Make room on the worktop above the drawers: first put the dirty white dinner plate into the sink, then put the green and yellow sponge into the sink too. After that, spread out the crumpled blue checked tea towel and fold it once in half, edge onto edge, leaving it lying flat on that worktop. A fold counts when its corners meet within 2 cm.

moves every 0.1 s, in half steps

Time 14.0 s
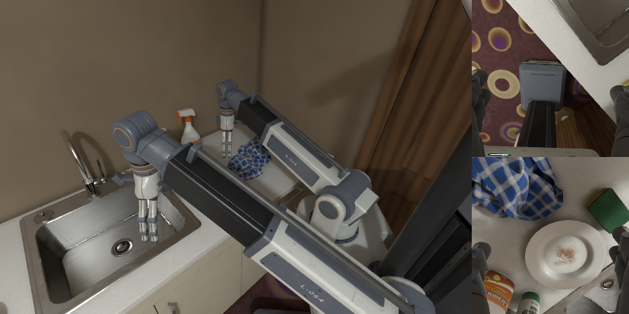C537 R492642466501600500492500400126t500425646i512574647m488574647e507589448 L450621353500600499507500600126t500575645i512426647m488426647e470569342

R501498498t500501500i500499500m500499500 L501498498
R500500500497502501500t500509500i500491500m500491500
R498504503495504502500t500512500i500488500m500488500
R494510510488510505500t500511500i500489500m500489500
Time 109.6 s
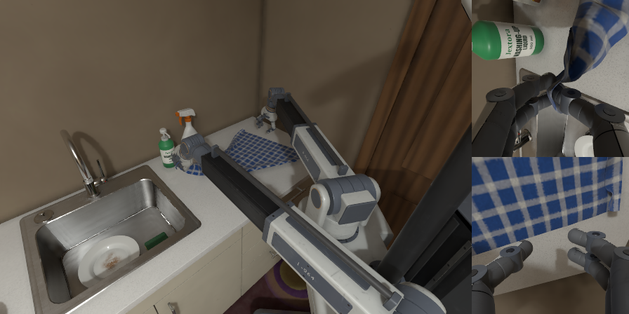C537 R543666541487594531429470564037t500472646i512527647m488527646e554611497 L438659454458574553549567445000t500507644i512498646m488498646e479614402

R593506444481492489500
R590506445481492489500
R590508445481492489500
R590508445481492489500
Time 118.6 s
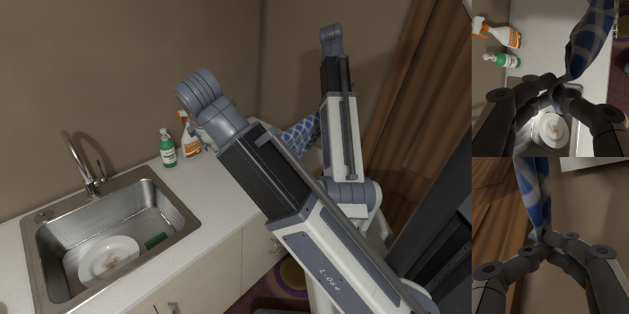C537 R610588486548585522449507586000t500492643i512501645m488502644e580552454 L482585384497579562559552437000t500507644i512498646m488498646e501552335

R526416469506510485500 L539436437507506492500
R520436477506508490500 L529450452506504494500
R513458484504506493500 L520466468505504496500
R508478493 L509482484502502497500
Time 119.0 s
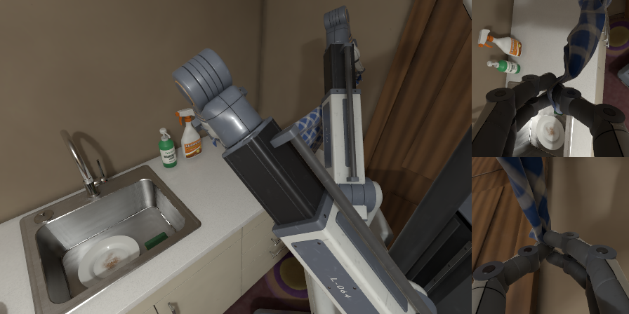C537 R614575481555581522454507589000t500492643i512501645m488502644e580543450 L489574374502576565558552438000t500507644i512498646m488498646e504545325

L501494494
hold
hold
L501498498
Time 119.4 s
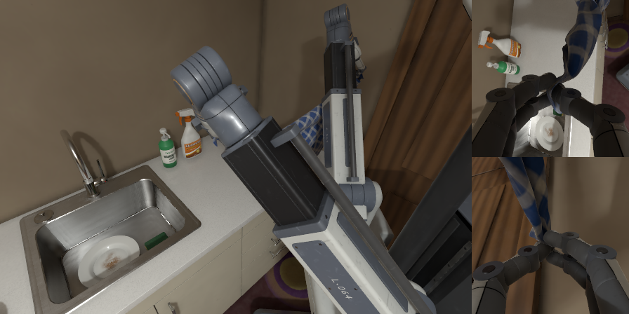C537 R615574481556580522455508589000t500492643i512501645m488502644e580542450 L489574374502576565559551438000t500507644i512498646m488498646e503545325

hold
hold
hold
hold
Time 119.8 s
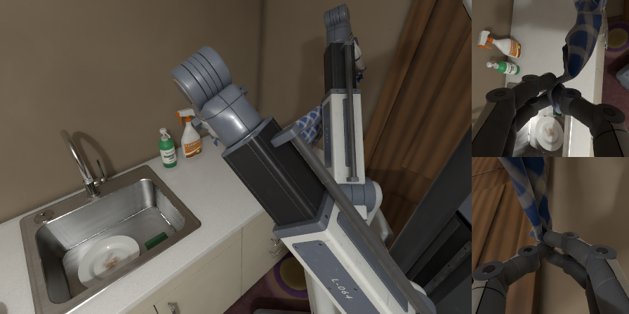C537 R615574481556580522455508589000t500492643i512501645m488502644e580542450 L489574374502576565559551438000t500507644i512498646m488498646e503545325

hold
hold
hold
hold
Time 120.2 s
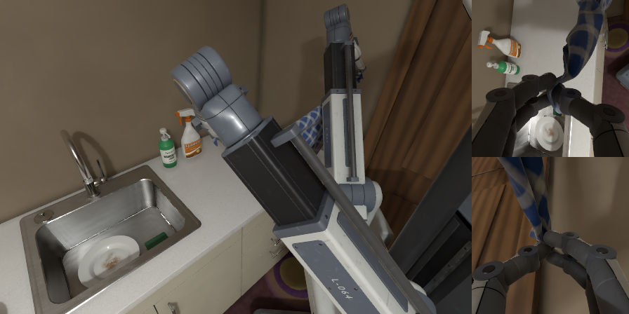C537 R615574481556580522455508589000t500492643i512501645m488502644e580542450 L489574374502576565559551438000t500507644i512498646m488498646e503545325

hold
hold
hold
hold
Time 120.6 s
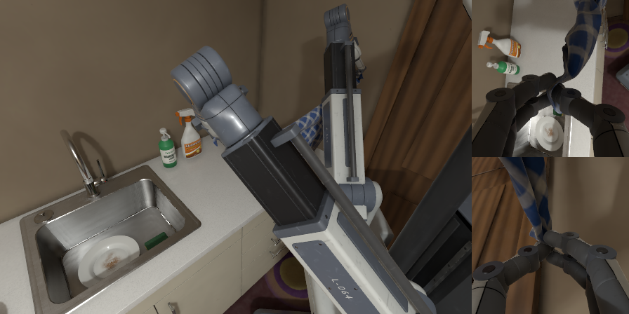C537 R615574481556580522455508589000t500492643i512501645m488502644e580542450 L489574374502576565559551438000t500507644i512498646m488498646e503545325

hold
hold
hold
hold
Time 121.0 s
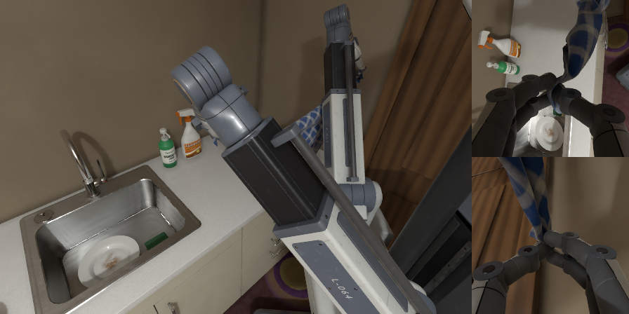C537 R615574481556580522455508589000t500492643i512501645m488502644e580542450 L489574374502576565559551438000t500507644i512498646m488498646e503545325

hold
hold
hold
hold
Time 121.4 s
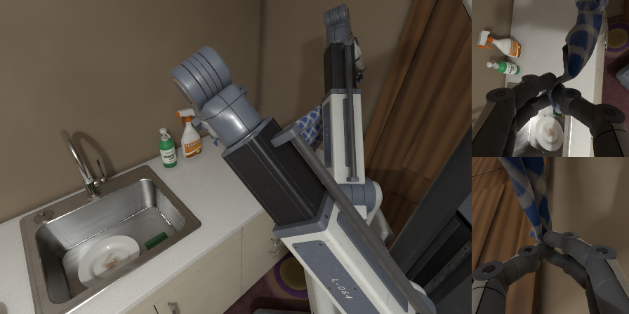C537 R615574481556580522455508589000t500492643i512501645m488502644e580542450 L489574374502576565559551438000t500507644i512498646m488498646e503545325

hold
hold
R497510494501498503500 L497510494499498502500
R494524490501494510500 L495526488496498503500
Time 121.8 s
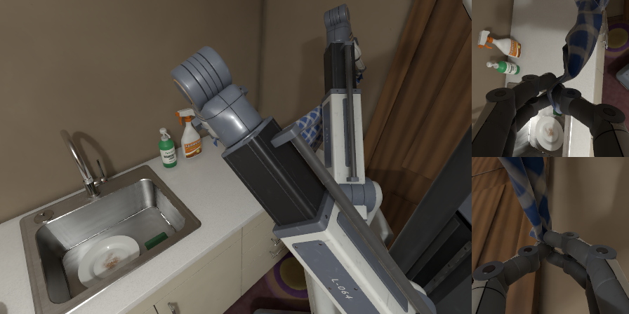C537 R614574481555580522454507589000t500492643i512501645m488502644e580543450 L489575374502576565559551438000t500507644i512498646m488498646e504545325

R488548484503490520500 L491548479493494505500
R482566479502486529500 L488566473489492508500
R480580475502484533500 L485580469485490510500
R479582472503484536500 L483584468484490512500
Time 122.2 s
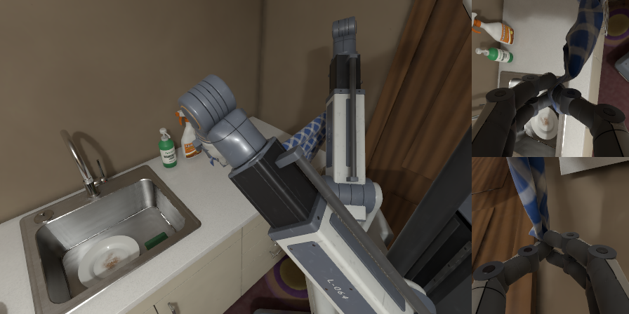C537 R611585478541587527448499585000t500492643i512501645m488502644e585551443 L487585370496580560559550437000t500507644i512498646m488498646e506555323

R479586472502482538500 L482588467484488512500
R478588474502482538500 L482590467484488512500
R479596477498484536500 L482596467482490508500
R479602479490484534500 L482602471481492505500
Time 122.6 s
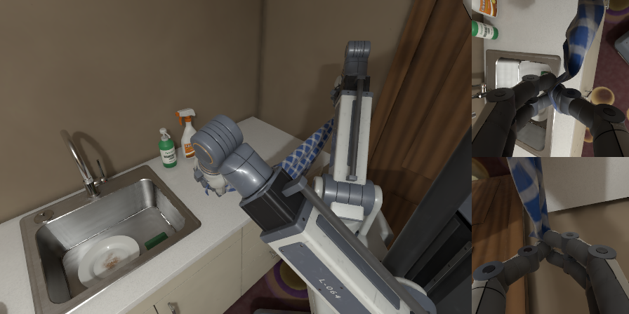C537 R606604473515594532440483578000t500492643i512501645m488502644e593565435 L483604363485585551560548437000t500507644i512498646m488498646e509569322

R481608485483486527500 L481608476480494503500
R483610490477488521500 L483610481478496499500
R480610498475490516500 L481610489480498496500
R476604510477492512500 L474604502481500497500
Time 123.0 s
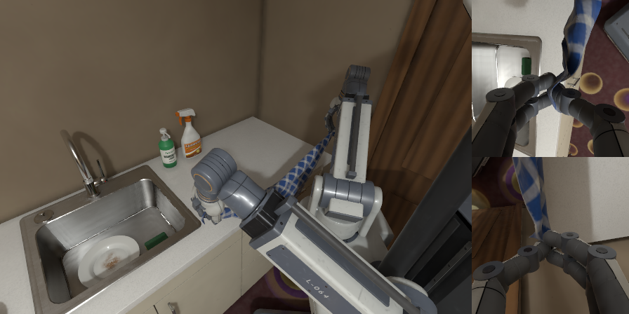C537 R601629471493598518436481575000t500492643i512501644m488502645e598582439 L479629358483592536562538432000t500507644i512498646m488498646e508584325

R458582534490494506500 L461582529484498500500t500471481
R441556561504498500500 L448554556488498505500
R430534578516500495500 L440534572493498508500
R427522583522502494500 L437524577497498510500
